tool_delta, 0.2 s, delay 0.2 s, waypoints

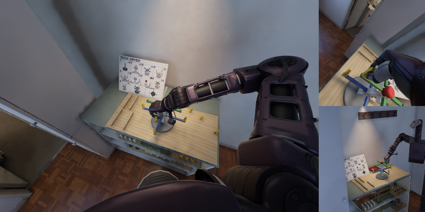R -17 462 276, 1 100 3, -93 -1 36, 2, tips 13 28 104, 13 48 105, 5 38 53, -9 35 47, -18 35 43. Base. Camera 711, 0 80 60, 100 0 0

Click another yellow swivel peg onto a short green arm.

R500500504500500500499t501511496i502490496m500500500r501499501l501499501 B500500500
